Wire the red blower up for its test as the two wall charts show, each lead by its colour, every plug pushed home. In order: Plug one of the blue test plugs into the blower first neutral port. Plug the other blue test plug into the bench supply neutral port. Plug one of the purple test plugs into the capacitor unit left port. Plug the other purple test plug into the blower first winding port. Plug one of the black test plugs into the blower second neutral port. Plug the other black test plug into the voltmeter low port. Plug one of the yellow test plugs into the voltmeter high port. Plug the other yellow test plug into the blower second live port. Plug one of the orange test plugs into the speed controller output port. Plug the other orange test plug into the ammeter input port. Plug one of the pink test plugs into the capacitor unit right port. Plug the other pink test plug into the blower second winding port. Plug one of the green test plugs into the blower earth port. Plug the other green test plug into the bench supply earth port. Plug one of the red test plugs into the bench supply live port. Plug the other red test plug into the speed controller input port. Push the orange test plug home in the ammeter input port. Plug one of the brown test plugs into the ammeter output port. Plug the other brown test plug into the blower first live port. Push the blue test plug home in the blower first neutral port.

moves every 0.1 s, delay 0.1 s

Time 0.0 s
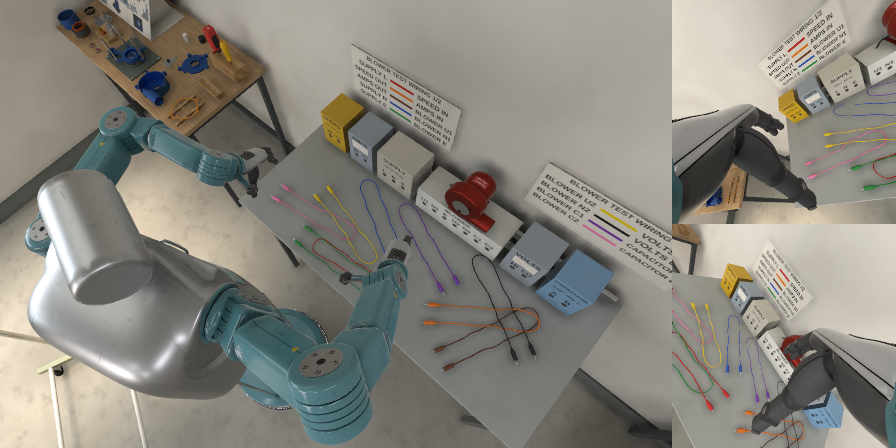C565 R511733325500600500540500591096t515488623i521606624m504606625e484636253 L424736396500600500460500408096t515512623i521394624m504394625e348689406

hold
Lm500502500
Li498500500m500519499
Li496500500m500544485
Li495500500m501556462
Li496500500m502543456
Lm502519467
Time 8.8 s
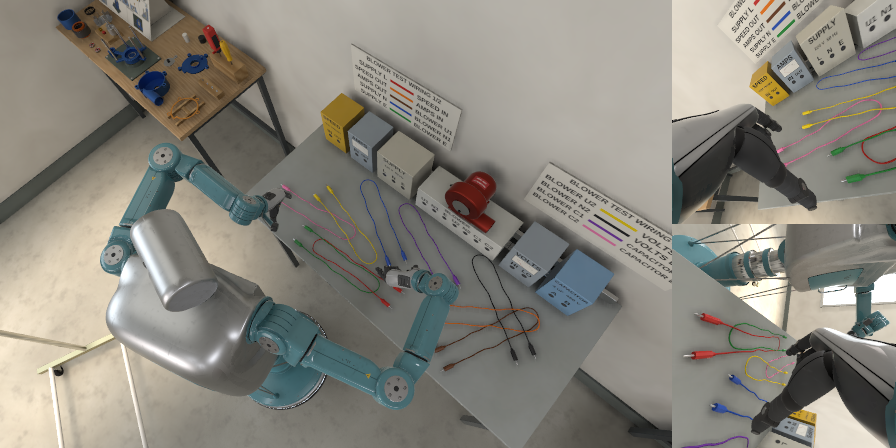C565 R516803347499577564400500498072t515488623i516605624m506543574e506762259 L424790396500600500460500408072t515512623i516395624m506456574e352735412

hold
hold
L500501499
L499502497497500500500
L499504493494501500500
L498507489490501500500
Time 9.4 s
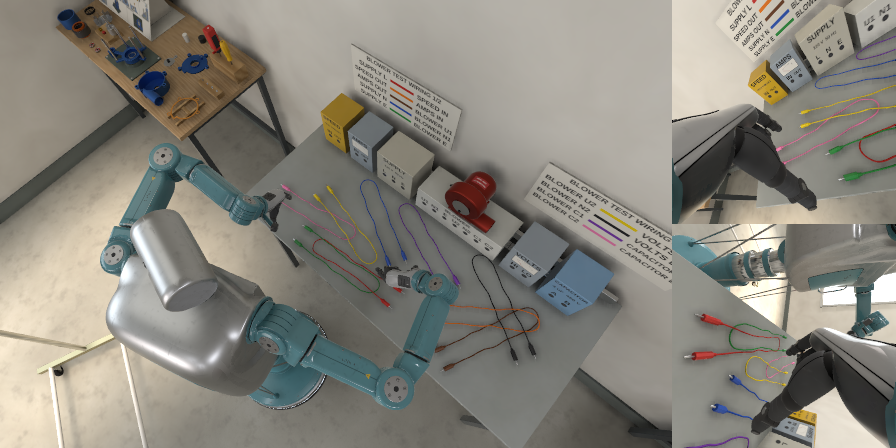C565 R516803346499577564400500498072t515488623i516605624m506543574e506762259 L424791394500600496459496409072t515512623i516395624m506456574e352736412

L498509484486501501500
L498510479482502501500
L498509474478502499500
L497508469475502498500
L497504466471502498500e486520503
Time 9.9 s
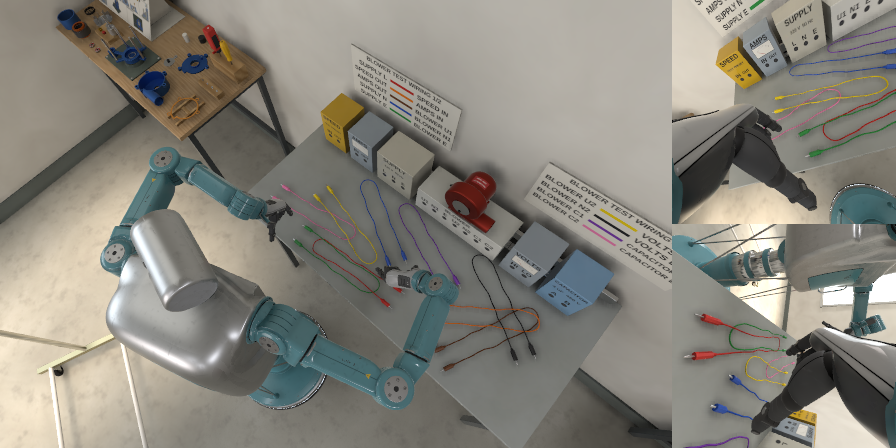C565 R516803346499577564400500498072t515488623i516605624m506543574e506762259 L424795383501594467457471415072t515512623i516395624m506456574e349742413

L498498464468501497500
L500490463464500494500
L500483464461499492500
L501474469459497491500e475532497
L503465478457494489500e473531495
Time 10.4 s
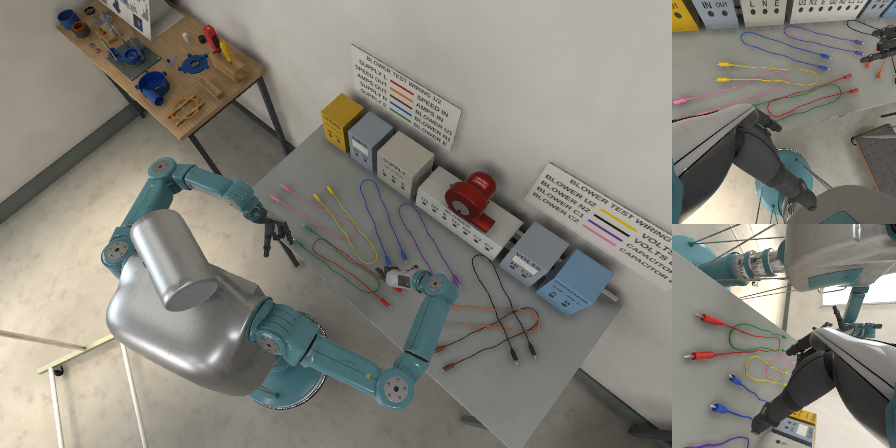C565 R516803346499577564400500498072t515488623i516605624m506543574e506762259 L424790362510557418450432447072t515512623i515395624m506456574e340756414

L504456489456490487500e470532493
L504451503455487486500e468534490
L503448521454483486500e466534486
L501449540453479486500e463532483
L496455559454475486500e461530480
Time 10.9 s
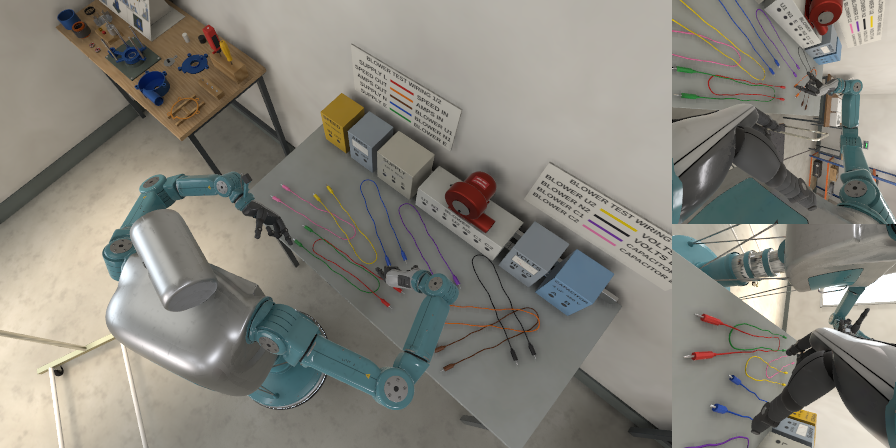C565 R516803346499577564400500498072t515488623i516605624m506543574e506761259 L427762363535478409436424493072t515512623i515395624m506456574e325772409

L490465577455471488500e459527477
L482478591455467491500e458523475
L472494602456464494500e458519473
L461513607457462497500e458515471
L449531606459462501500e458509470
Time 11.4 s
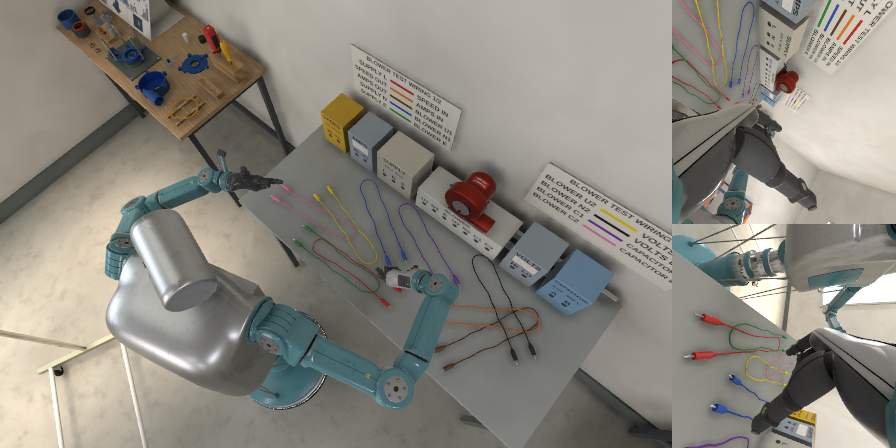C565 R516803346499577564400500498072t515488623i516605624m506543574e506762259 L417748410559421481421440506072t515512623i515395624m506456574e304784397

L438548600460462505500e459504469
L429560590460463508500
L425567578459465509500e468497475
L423569565458467509500e475496479
L424567550459470509500e481495483
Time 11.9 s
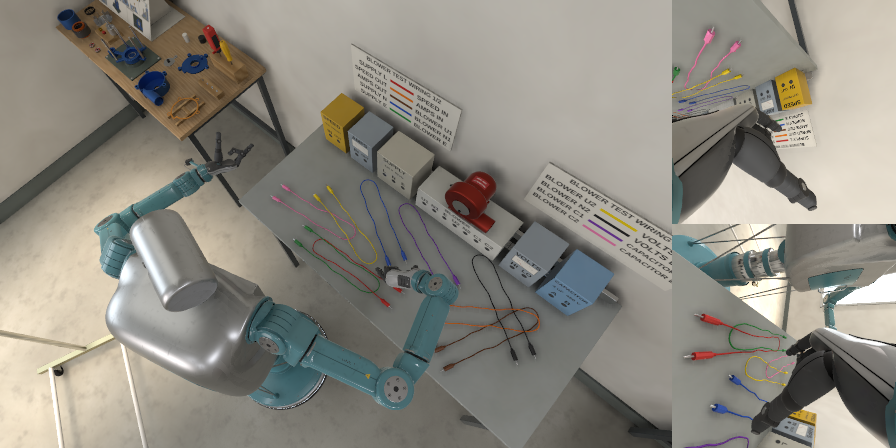C565 R516803346499577564400500498072t515488623i516605624m506543574e506762259 L380776459547447571425434500072t515512623i515395624m506456574e284785382

L425558536462474507500e484494487
L429548524465478506500e486494489
L435541512467482505500e488493491
L443534501469486503500e489492491
L450528492470490501500e489492492
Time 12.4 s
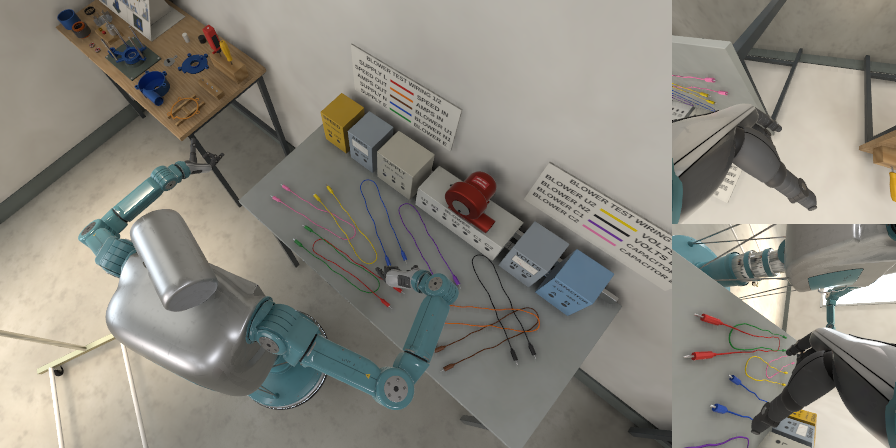C565 R516803346499577564400500498072t515488623i516605624m506543574e506762259 L342805473514508599429431516072t515512623i515395624m506456574e276781375

L458521485471493499500e490491493
L466515480472496497500e491491494
L474507476474499495500e491490495
L480501475477502494500e492490496
L485495475479504493500e493490497
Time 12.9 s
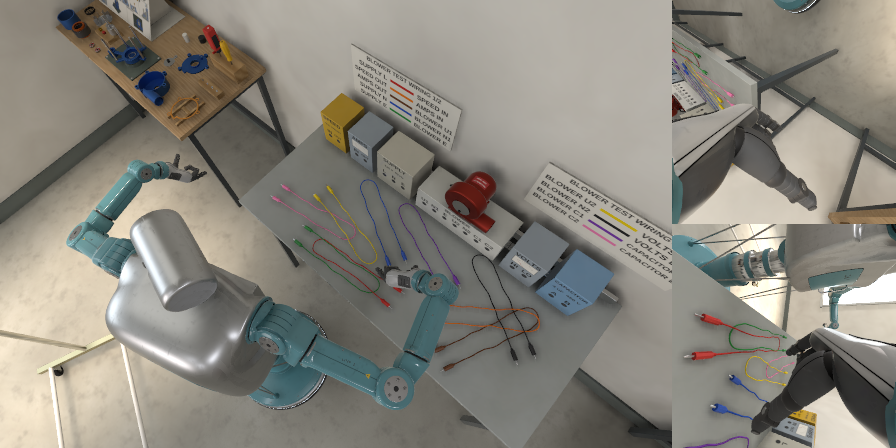C565 R516803346499577564400500498072t515488623i516605624m506543574e506761259 L324816462510553584423450540072t515512623i515395624m506456574e270776371

L490491474481505492500e493491497
L493488474483507492500e493491497
L496487474485508492500e494490497
L497487474487509492500e494490497
L498488475489509493500e495491497
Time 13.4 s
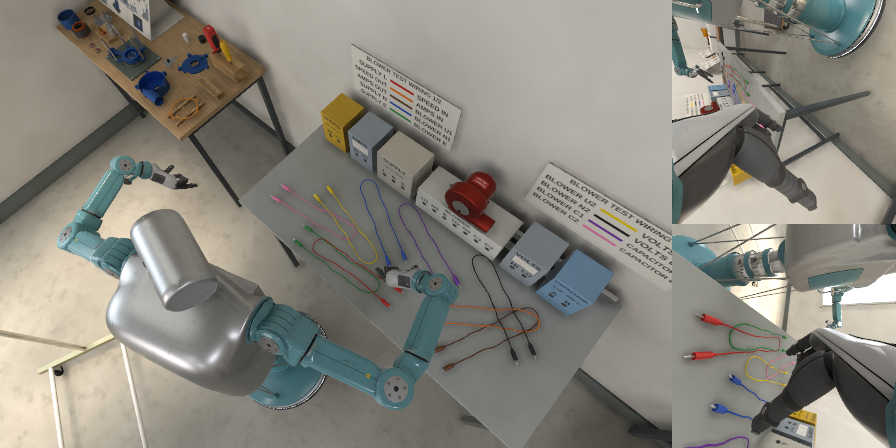C565 R516803346499577564400500498072t515488623i516605624m506543574e506762259 L321811447528573562424477561072t515512623i515395624m506456574e267771369

L499488478490508493500e496493498
L500488481492508494500e496492499
L500490484493507495500e497493499
L500490487495506495500e497493499
L500492490496504496500
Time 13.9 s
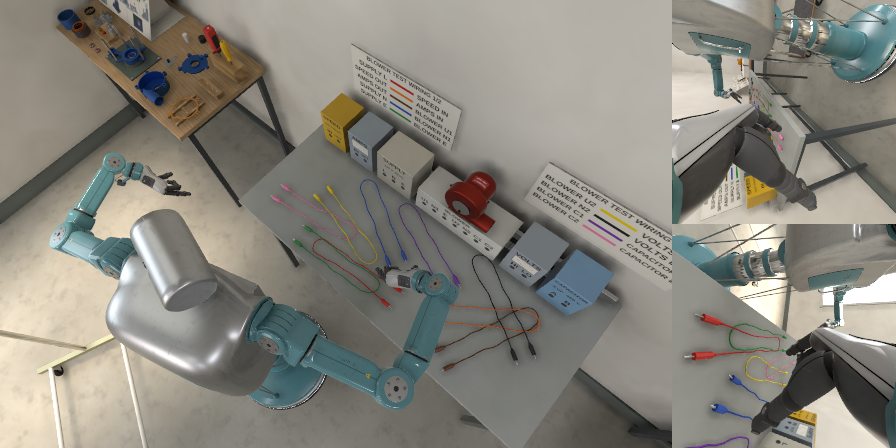C565 R516803346499577564400500498072t515488623i516605624m506543574e506762259 L321805436544577546432495573072t515512623i515395624m506456574e264767367

L500495493497503497500
L500497497
hold
hold
R500501501500502500500
R502504506500511500500t500506501i499494501
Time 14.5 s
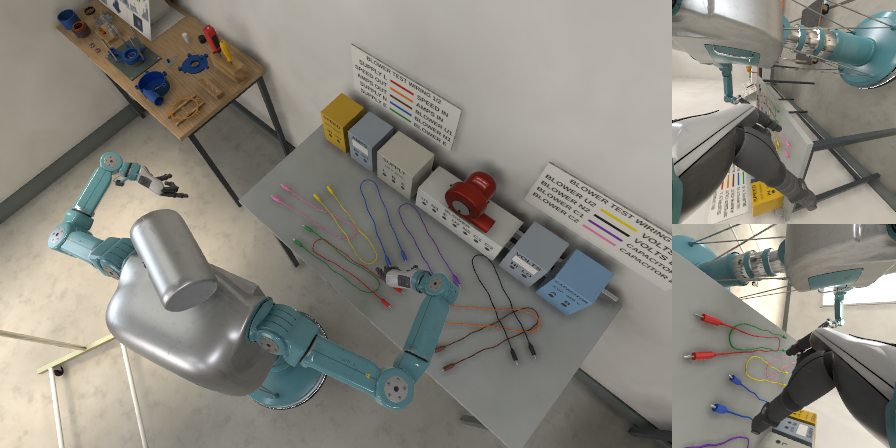C565 R516803346499577564400500498072t515488623i516605624m506543574e506761259 L321803433549577542434500575072t515512623i515395624m506456574e264766367

R504508510500520500500t500511501i499489501
R504509510500526500500t500512501i500489501
R504508509500527500500t500511499i500488495
R504507509500528500500t500510494i500487488e487507485
R504507508500528500500t500512487i501486483e490502487
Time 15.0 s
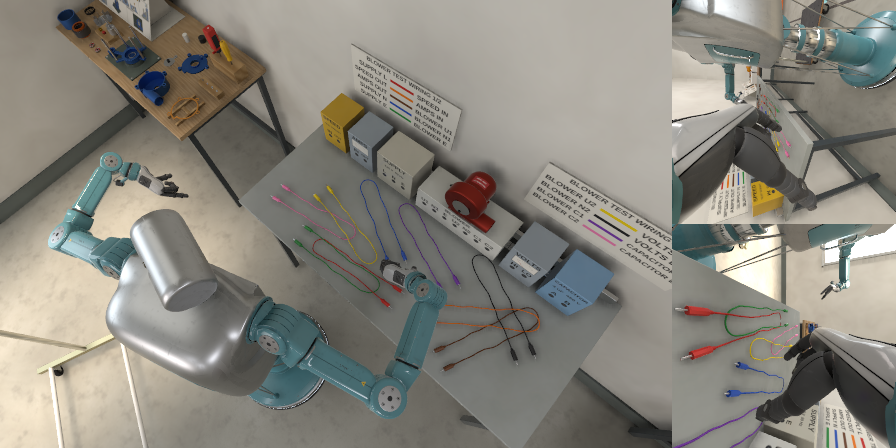C565 R518807350521577560405500532052t515501624i515592625m506543574e501768254 L321803433549577542434500575072t515512623i515395624m506456574e264766367

R503507507500527500500t500512484i501489487e492499489
R503506507500527500500t500510487i501490493
R502506507500527500500t501511493i501490498
R501506507500527500500t501510498i500495500 L500500500
R502506507501527500500t501505499i501495500
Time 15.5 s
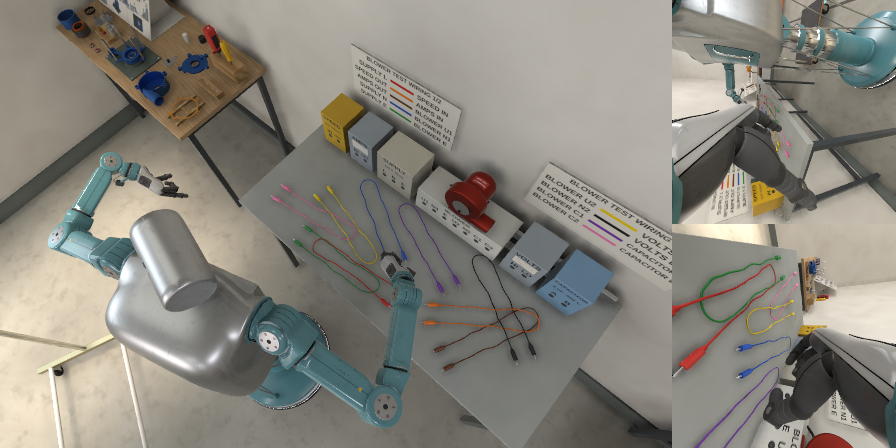C565 R521810354547577542433501574024t516518607i517572607m506543574e498766249 L321803433549577542434500575072t515512623i515395624m506456574e264766367

R503505507501527499500e493529510
R503505507500528499500
R503505507500528500500
R503505507501528500500t500502500
R503505507500527500500
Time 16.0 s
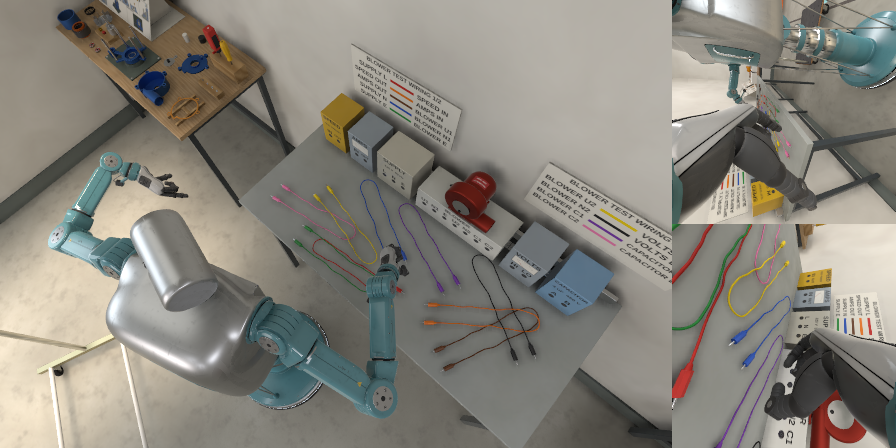C565 R523813356562577515476501597017t517523606i518567608m506543574e495780255 L321803433549577542434500575072t515512623i515395624m506456574e264766367

R502505507500527499500t501503500
R503506507500527499500t500499500i500499500
R502506507500527500500t500502499i500496499m500500499
R502506507500527500500t499500500i500499500m500500501
R502506507500527500500t500504499i500498499m500500499
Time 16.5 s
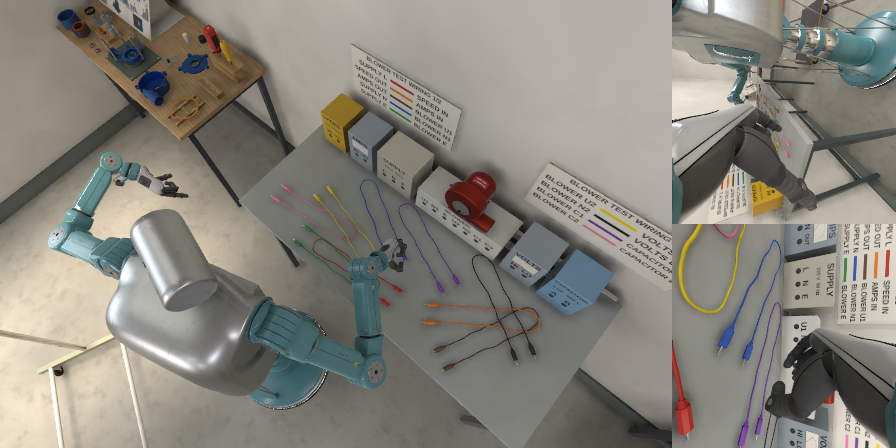C565 R524816359562577484525500597014t517525606i518566607m506543574e489798274 L321803433548577542434500575072t515512623i515395624m506456574e264766367

R503507507499527499500t500501501i499502501m500500501
R503507507499527499500i500501501
R503507507500527500500
R503508508500527500500
R503509508500527500500
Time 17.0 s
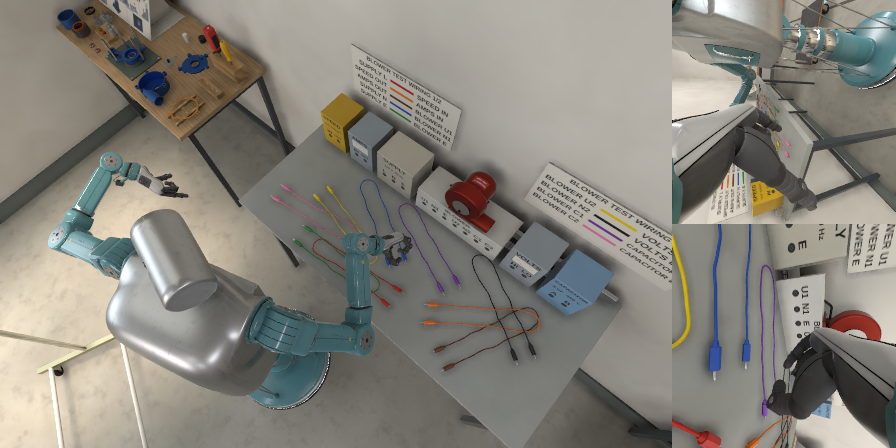C565 R525820361547577456568500573012t517528607i518566608m506543574e481805297 L321803433548577542434500575072t515512623i515395624m506456574e264766367

R503510509500527500500
R503511510500526499500e487496541
R504512510499518499500e485497534
R503512510499509500500e489497522
R502508506500503500500
